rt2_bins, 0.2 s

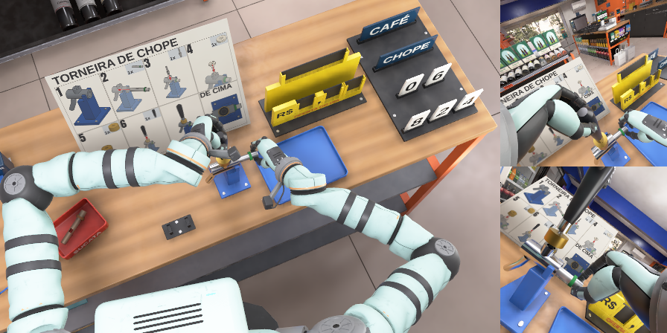R 512 -125 966, 31 34 -89, 85 32 42, 4, tips 13 26 104, 13 49 106, 6 37 55. L 489 -51 1119, 9 -40 -91, -98 -22 0, 22, tips 12 -22 104, 18 -56 105, 3 -57 105. Base. Camera 18 -85 2197, 35 -2 -94, -5 -100 0

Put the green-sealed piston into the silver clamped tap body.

0 125 137 127 128 128 128 255 128 128 128 128 128 128 128 128 128 128 128 128 128 128 128 232 128 128 128 128 128 128 128 128 128 128 128 128
